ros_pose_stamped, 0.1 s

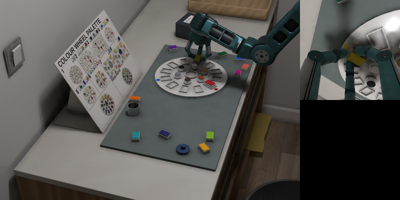R 533 -182 45, 12 -21 -97, 0 98 -21, 21, tips 0 -15 149, 18 10 152, -18 10 151. Base. Camera 104 1583 1121, 28 -76 -58, -94 -33 -3
pose: {position: {x: 0.5327, y: -0.1817, z: 0.0452}, orientation: {x: -0.005, y: 0.992, z: -0.108, w: 0.062}}
gripper: {position: 0.0207}
thumb: {thumb_x: 0.0000, thumb_y: -0.0148, thumb_z: 0.1491}
index: {index_x: 0.0181, index_y: 0.0105, index_z: 0.1516}
middle: {middle_x: -0.0176, middle_y: 0.0102, middle_z: 0.1512}
base: {forward: 0.0000, left: 0.0000, turn_left: 0.000}

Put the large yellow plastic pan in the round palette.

pose: {position: {x: 0.5308, y: -0.1793, z: 0.0439}, orientation: {x: -0.006, y: 0.993, z: -0.101, w: 0.055}}
gripper: {position: 0.0062}
thumb: {thumb_x: 0.0000, thumb_y: -0.0146, thumb_z: 0.1490}
index: {index_x: 0.0081, index_y: 0.0050, index_z: 0.1469}
middle: {middle_x: -0.0088, middle_y: 0.0049, middle_z: 0.1467}
base: {forward: 0.0001, left: 0.0000, turn_left: 0.000}
